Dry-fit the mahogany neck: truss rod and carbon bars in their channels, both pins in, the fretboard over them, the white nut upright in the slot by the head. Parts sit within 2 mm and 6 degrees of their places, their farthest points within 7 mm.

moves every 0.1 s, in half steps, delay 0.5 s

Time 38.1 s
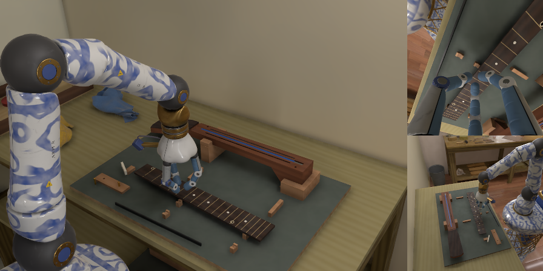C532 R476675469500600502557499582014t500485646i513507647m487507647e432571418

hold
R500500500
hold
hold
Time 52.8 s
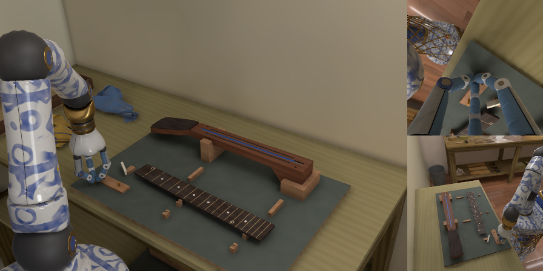C532 R419686497500600500555500584001t500491646i506504646m492504646e421575433

R566460536
R583464542
R592472547
R593476548
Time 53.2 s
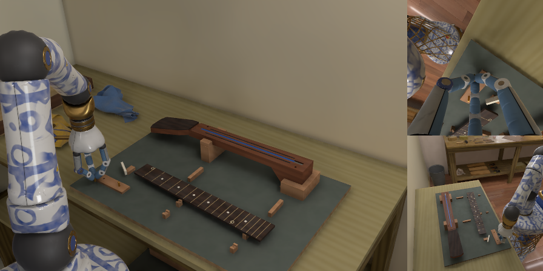C532 R419682497500600500555500584001t500491646i507504646m493504646e422574431

R593478548
R593480548
R593482548
R595484548502500499500
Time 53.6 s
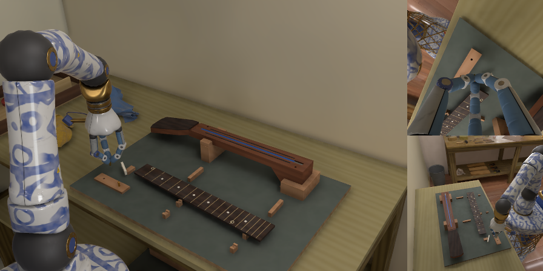C532 R432674504500600500555500584001t500491646i507504646m493504646e425575433

R595486548
R593488548
R593490548
R593494548
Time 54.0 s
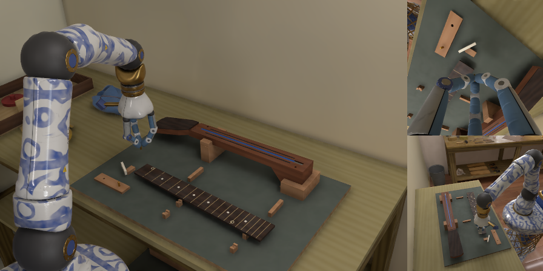C532 R451669514500600499555501584001t500491646i507504646m493504646e431579442

R588498544
R578502541
R556506529
R534510518502500499500
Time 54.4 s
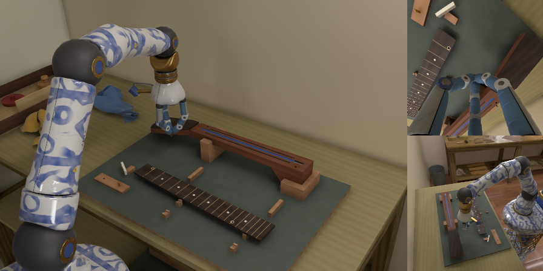C532 R472665525500600499555501584001t500491646i507504646m493504646e440587453

R515506508
hold
R500500500
hold
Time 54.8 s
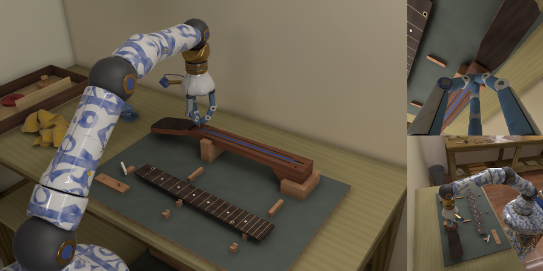C532 R490664535500600499555501584001t500491646i507504646m493504646e452602464

Ri494496496m505496497
hold
hold
R496498505
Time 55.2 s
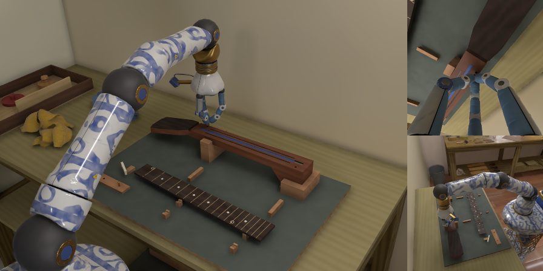C532 R495666537500600500555500584001t500491646i507504646m493504646e455608467

R490498507
R492502506
hold
R500502500
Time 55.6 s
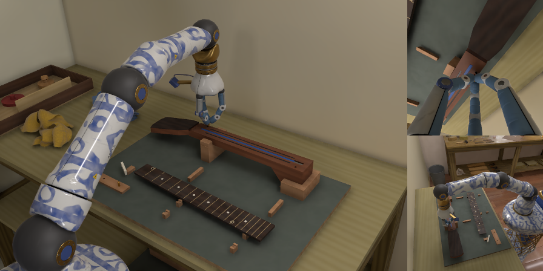C532 R495666537500600500555500584001t500491646i506503646m492504646e455608467

R502502499
R502502499
R500502500
R500502500
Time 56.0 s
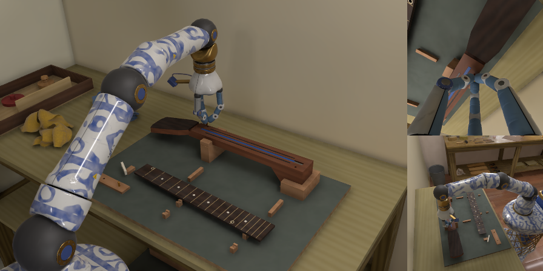C532 R494666538500600500555500584001t500491646i506503646m492504646e455608468

R500504500
R502504499
R501502497
Ri495497497
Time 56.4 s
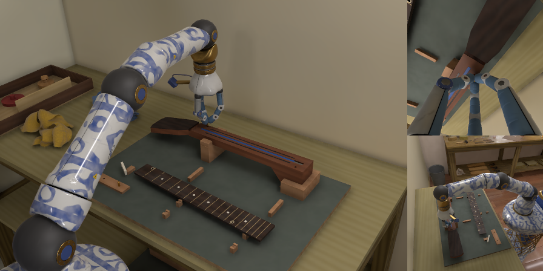C532 R494667538500600500555500584001t500491646i506503646m492504646e455608468

R502502499
hold
hold
hold
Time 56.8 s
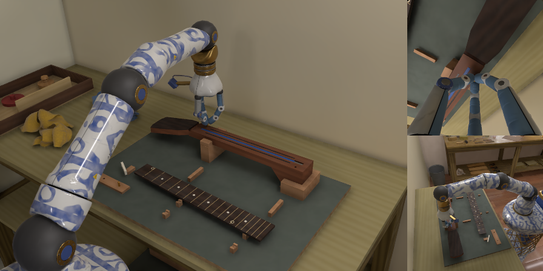C532 R494667538500600500555500584001t500491646i506503646m492504646e455608468

hold
hold
R500504500
R500506500
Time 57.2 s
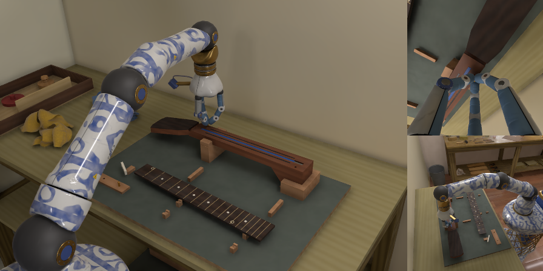C532 R494667538500600500555500584001t500491646i507503646m492504646e455608467

R500508500
R500510500
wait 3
Rt500502499i498498499m503498499
R500504500t500501500i499500500m501500500
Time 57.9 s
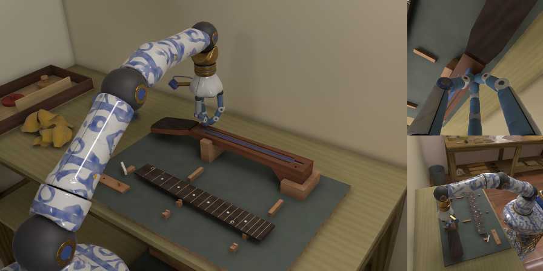C532 R494668538500600500555500584000t500491645i507503646m492504646e455608467

R500500500t500499500i501500500m499500500
R500498500t500498500i501501500m498501500
R500492500
R500484500
R500482500t500501500
R499486498t500500501i502501500m499501500
R500490500
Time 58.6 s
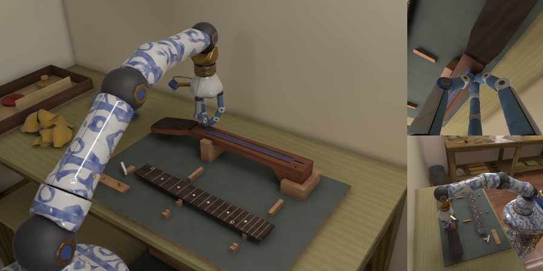C532 R494668538500600500555500584003t500490646i508504646m491504646e455608467

Rt500498500i502501500
R500500500t500499500
Rt500499500
Rt500502501i499499501m502499501
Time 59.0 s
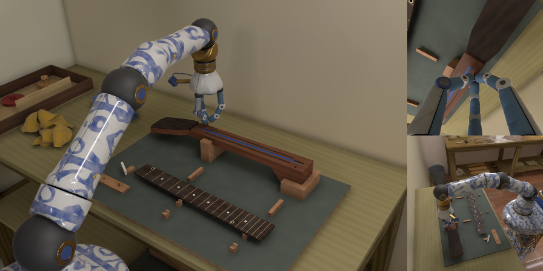C532 R494665538500600500555500584004t500489646i508504646m490505646e455608467

Rt500504500i497498500m504498500
R500502500t500505500i496498500m504498500
Rt500505500i496498500m505497500
Rt500505500i496498500m504498500
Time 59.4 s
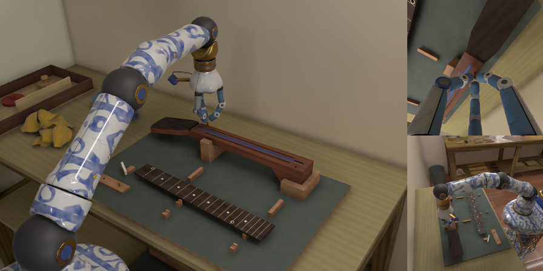C532 R494664538500600500555500584008t500488646i510506646m490506646e455608467

R500502500t500503498i497498498m504498498
R500506500t500506497i494496497m507496496
R500508500
R500510500i494496497
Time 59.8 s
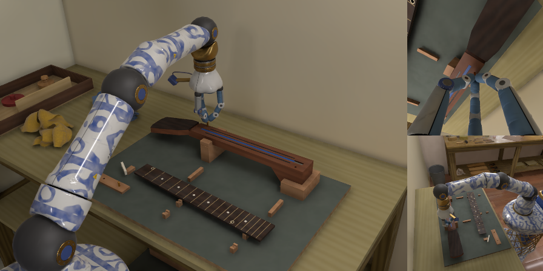C532 R494665538500600500555500584001t500492647i508504647m492504647e455608467

R500512500t500507497i491495495m509495495
R500516500
R500520500m506495497
R500522500
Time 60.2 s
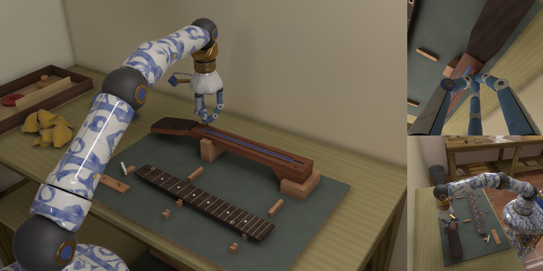C532 R494666538500600500555500584000t500494647i507504647m494503647e455608467

R501526502
R501528502
R501524502
hold
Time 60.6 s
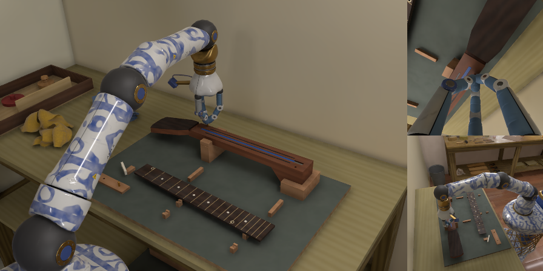C532 R494667538501600501555499584000t500496646i505503646m497503646e455608467

hold
R501514502t500502499i496498498m503498498
R501506502t500501500i500499500m501500500
R501496502t500499500i501500500m499500500
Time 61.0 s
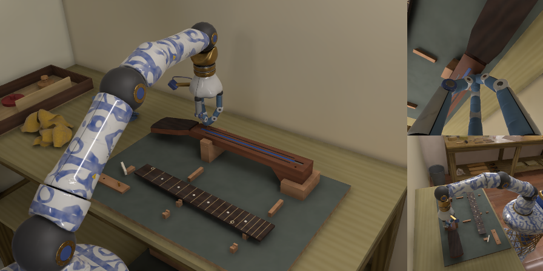C532 R494668538501600501555499584000t500496646i505503646m497503646e455607467

R500488500t500498500i502501500m498501500
R500484500t500497500i503502500m496502500
R499482498t500492500i506504500m493503500
R500488500i505503500m493503500
hold
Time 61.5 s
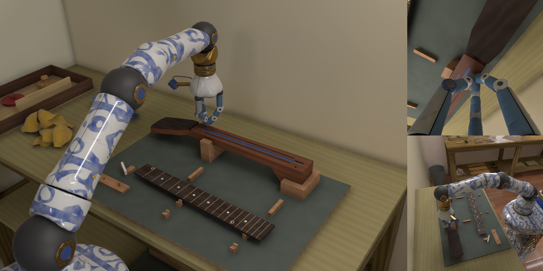C532 R494668538500600500555500584000t500495646i506503647m496503646e455608467

hold
hold
hold
R489490492
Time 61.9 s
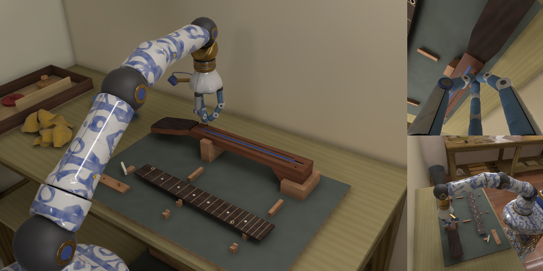C532 R494664538500600500555500584007t500489647i510506647m491506646e455608467

R474482480m500499500
R449482463
R429494447
R418504437
R411510434
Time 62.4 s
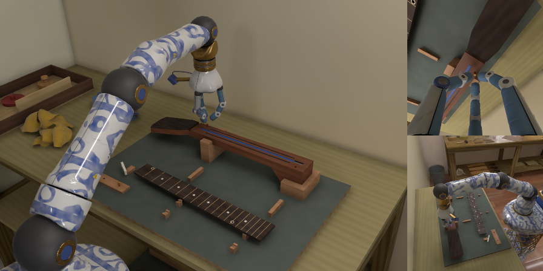C532 R494664538500600500555500584013t500486647i513507647m487508646e455608467

R411518434
R411522434
R413524433
R413526433
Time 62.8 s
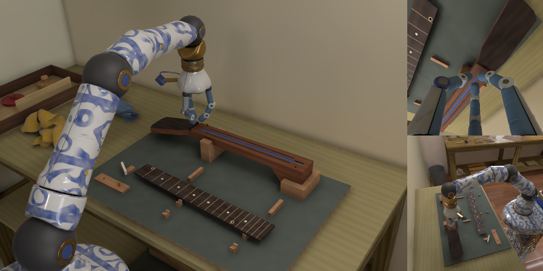C532 R484662530500600500555499584013t500485647i513507647m487507646e447594459

R414528434497500499500
R415530436
R419534441
R431536446
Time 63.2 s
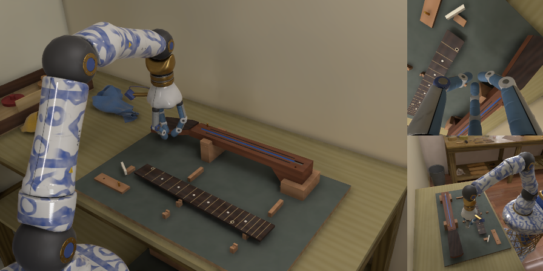C532 R465666516501600501555499584013t500485647i513507647m487507646e436581444

R451532462
R471524479
R488512490
hold
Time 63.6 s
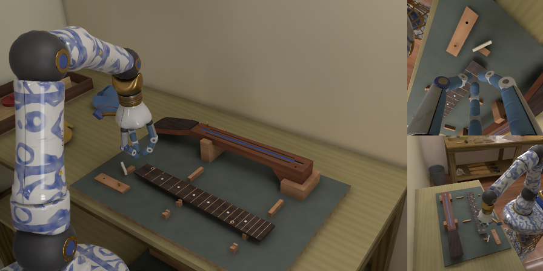C532 R447672502501600501555499584013t500485647i513507647m487507646e428574431

R500500500
hold
hold
hold
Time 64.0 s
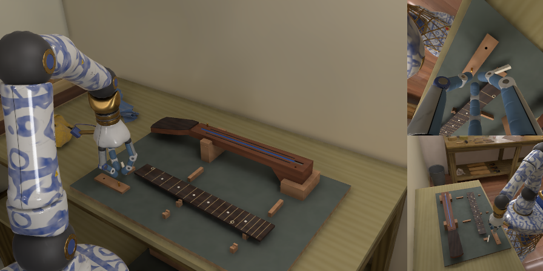C532 R436679493501600500555499584013t500485647i513507647m487507646e425573426

hold
R501508497
R500518496
R500524496
